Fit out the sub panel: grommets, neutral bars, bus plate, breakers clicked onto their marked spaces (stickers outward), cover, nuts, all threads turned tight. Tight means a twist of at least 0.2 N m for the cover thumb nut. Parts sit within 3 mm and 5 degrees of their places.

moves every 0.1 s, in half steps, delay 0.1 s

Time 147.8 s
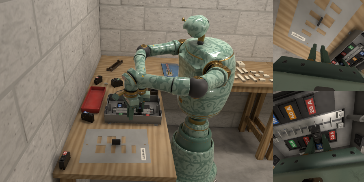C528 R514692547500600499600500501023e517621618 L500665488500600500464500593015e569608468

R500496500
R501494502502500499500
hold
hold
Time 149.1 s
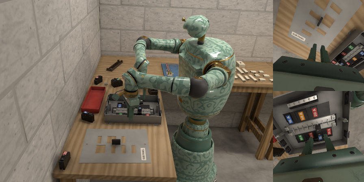C528 R513672553500600500600500501036e515607625 L500665488500600500464500593015e569608468

R488496625502504499500
R486500629502504499500
R486500629502504499500
R488502631503504500500
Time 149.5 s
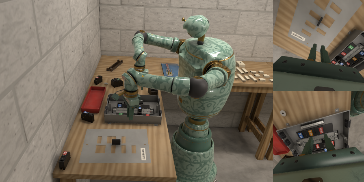C528 R511669579500600499600500498036e512604651 L500665488500600500464500593015e569608468

R488502631503504500500
R488500631502504499500
R489500633502504499500
R488500631
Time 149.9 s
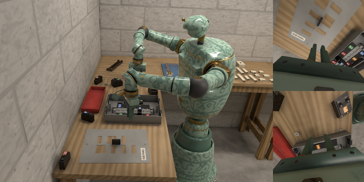C528 R509669607500600500600500495036e518603678 L500665488500600500464500593015e569608468

R488502631503504500500
R488502631
R488500631502504499500
R489500633502504499500
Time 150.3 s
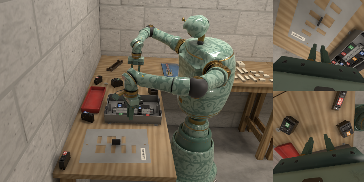C528 R506669635500600500600500493036e533606702 L500665488500600500464500593015e569608468

R489502633503504500500
R488502631503504500500
R488504625
R492510610502504499500
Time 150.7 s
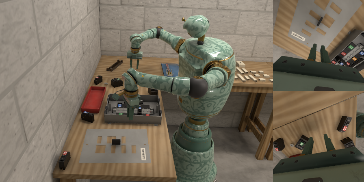C528 R503669663500600499599500490036e552612717 L500665488500600500464500593015e569608468

R493520586
R496534554504502499500
R498538527
R499522508
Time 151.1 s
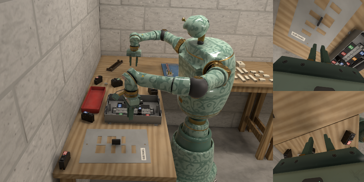C528 R502673681500600499599500488036e562618722 L500665488500600500464500593015e569608468

R500506503
R501500502
hold
B500502498
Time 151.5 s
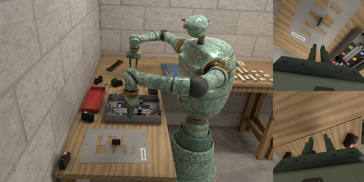C528 R502676682500600501599500488036e562618722 L500665488500600500464500593015e569608468

B502509492
B505520482
B508532472
B511542463
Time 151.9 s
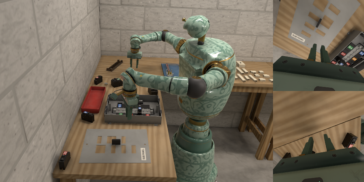C528 R504676681500600500599500485036e565618719 L497664487500600499467501594015e566608465

B514550455
B516556449
B517560445
B517561444
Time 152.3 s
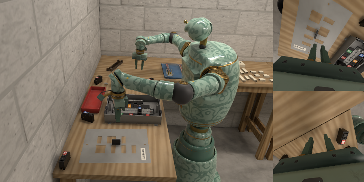C528 R515676674500600500596500472036e581618704 L483664482500600499480500598015e548608452

B517561445
B516558448
B515553452
B513545459
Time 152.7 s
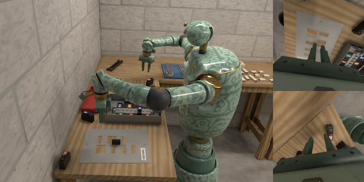C528 R528676662500600501590500457036e597618681 L464665479500600500496500600015e523608438

B510536468
B506525477
B503514488
hold
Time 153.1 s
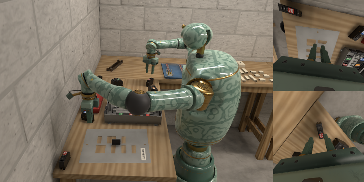C528 R534676654501600501585500448036e605618666 L451665479500600500507500600015e506608432

hold
hold
hold
hold
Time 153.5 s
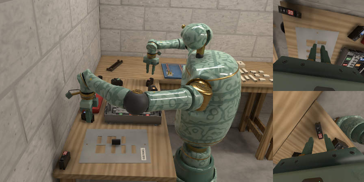C528 R534676654501600500585500447036e605618665 L451665479500600500507500600015e505608432

R503522498498498501507
R506548495
R506562498
R502564499
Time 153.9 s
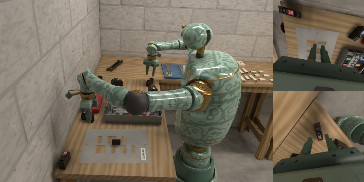C528 R535681654500600500585500448043e606619665 L451665479500600500507500600015e505608432

R500556500
R502544499
R503524500
hold
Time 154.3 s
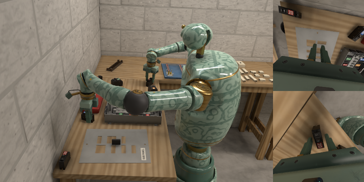C528 R535694653500600499585499448043e604620665 L451665479500600500507500600015e505608432

R500500500500500500500
hold
R500498500500500500460
R502498499500500500460
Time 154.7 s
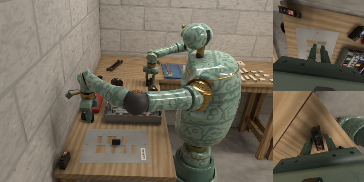C528 R535695654500600499585499448043e604620665 L451665479500600500507500600015e505608432

R502498499500500500474
hold
R500494500
R500474500
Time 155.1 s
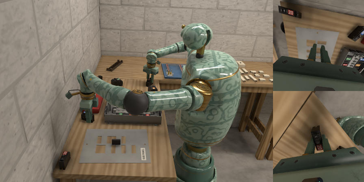C528 R535695653500600499585499448023e604620665 L451665479500600500507500600015e505608432

R500450497500502500500
R500420490500506500500
R497398480500514500500
R492398461499532498500
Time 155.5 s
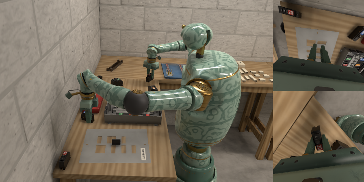C528 R535681652500600500584500445023e606620665 L451665479500600500507500600015e505608432

R486410440497552500500
R481438423498564501500
R478468413500572500500e447472500
R479488410499574498500e439472497
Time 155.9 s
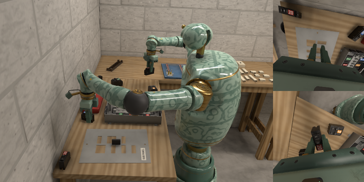C528 R531665639499600500555500416023e600616665 L451665479500600500507500600015e505608432

R479496410497576500500e438476492
R480500409498576501500e436480489
R480498409498576501500e431480485
R479498410498576501500
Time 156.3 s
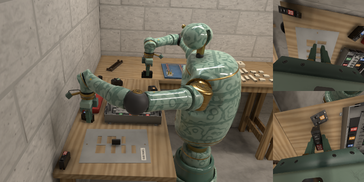C528 R526665620499600500501500400023e586610664 L451665479500600500507500600015e505608432

R479498410498576501500
R481498411497574500500
R481498411497576500500
R479498410498576501500
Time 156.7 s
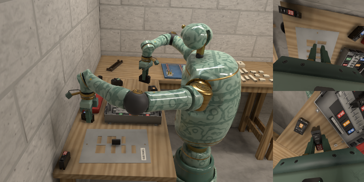C528 R522664601499600501446500416023e569607658 L451665479500600500507500600015e505608432

R479498410498576501500
R480498409497576500500
R481502411499574498500
R483518419500568500500
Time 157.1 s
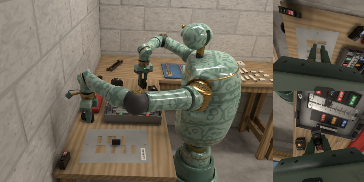C528 R517664581500600501409500458023e551609648 L451665479500600500507500600015e505608432

R485538431498560501500
R489566453498542501500
R495586474500524500500
R497578490500510500500
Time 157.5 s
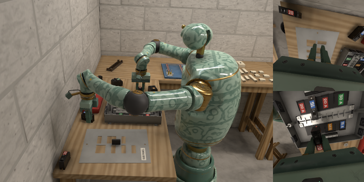C528 R514675568500600502400500495023e538616637 L451665479500600500507500600015e505608432

R499560498498504501500
R500534500
R503516500
hold
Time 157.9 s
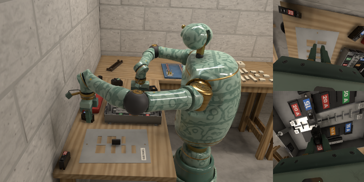C528 R513686567500600501400500499023e537625635 L451665479500600500507500600015e505608432

hold
R501500502
hold
hold
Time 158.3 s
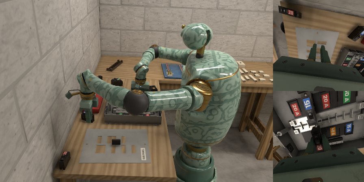C528 R514687568500600501400500499023e537625635 L451665479500600500507500600015e505608432

hold
R500498497
R502502493
R504506492499498498500
R505506491
R505506494
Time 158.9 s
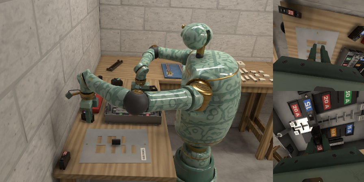C528 R514688567500600501400500498023e537626635 L451665479500600500507500600015e505608432

R502508496
R502510499
R500510500
R500510500
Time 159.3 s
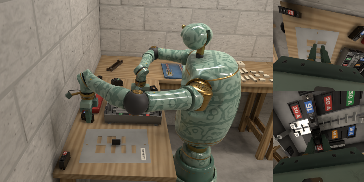C528 R514690565501600500400501498023e536628634 L451665479500600500507500600015e505608432

R501510502
R503510500
R503510500502500499500
R501510502
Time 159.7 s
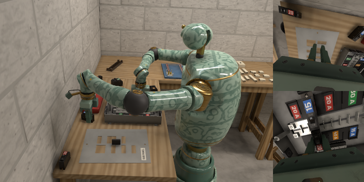C528 R514692565501600500400501498023e537629634 L451665479500600500507500600015e505608432

R501516502
R501520502
R501524502
R500500500
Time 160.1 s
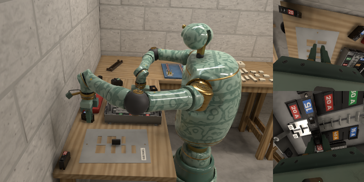C528 R514692565501600501400501498023e536629633 L451664479500600500507500600015e505608432

hold
hold
hold
hold
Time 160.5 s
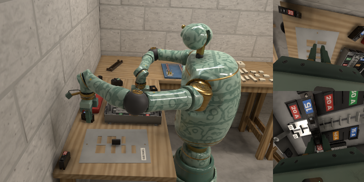C528 R514692565501600501400501498023e536629633 L451665479500600500507500600015e505608432

hold
R501496502
R501494502
hold
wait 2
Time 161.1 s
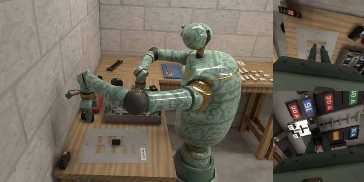C528 R514692565501600501400501498023e536629633 L451665479500600500507500600015e505608432

R503498500
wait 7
R501498502500500500513
R501496502
R501496502
R500496500
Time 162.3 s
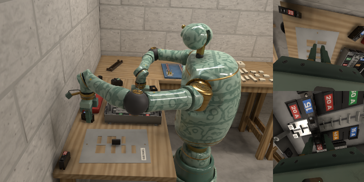C528 R514692566501600501400501498036e537629634 L451665479500600500507500600015e505608432

hold
hold
R500492500
R502472499
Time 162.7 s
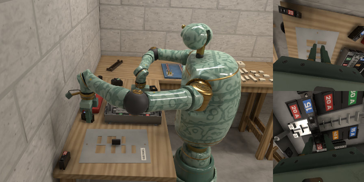C528 R514692566501600501400501498036e536629634 L451665479500600500507500600015e505608432

R503450500
R504428505
R507422512499498498500
R517440535499494498500
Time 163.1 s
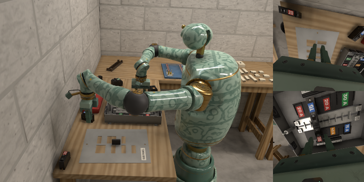C528 R515679566501600501400501498036e537623634 L451665479500600500507500600015e505608432

R529462561500492500500
R539482586500490500500
R544494603501486502500
R549498609501484502500
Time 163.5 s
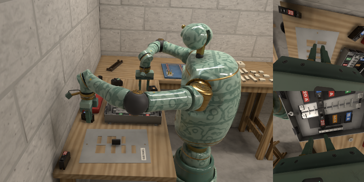C528 R521672581501600500400501491036e547617646 L451665479500600500507500600015e505608432

R548498607500486500500
R542498597502488499500
R536498583502488499500
R529498574502490499500
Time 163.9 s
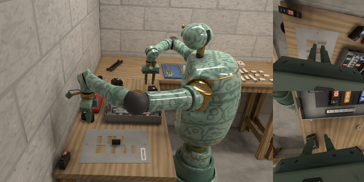C528 R531672603500600500402500481036e571616660 L451665479500600500507500600015e505608432

R527500568502492499500
R527506560501492502500
R524512550501494502500
R516526528502496499500
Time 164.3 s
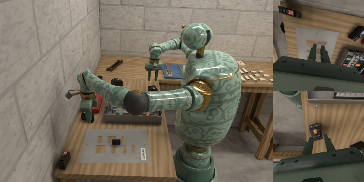C528 R537673617499600500403499474036e590617665 L451665479500600500507500600015e505608432

R509536508
R506528501
R503514500
hold
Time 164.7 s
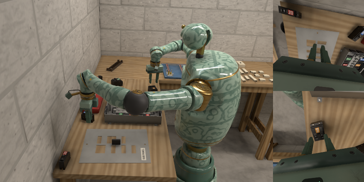C528 R539679619500600500404500473036e594619665 L451665479500600500507500600015e505608432

hold
hold
R500506497500500500532
R500514497
R503522498501498502500
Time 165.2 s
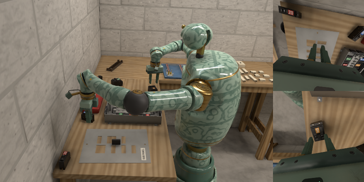C528 R539679619500600500404500473051e594620665 L451665479500600500507500600015e505608432

R503530498
R502542499
R502552499
R500548500e492508499
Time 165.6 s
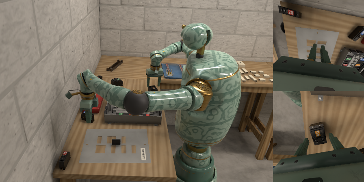C528 R539686618500600501404500472068e593621665 L451665479500600500507500600015e505608432

R501536502e490500497
R500518500e493502498
R502506499
hold
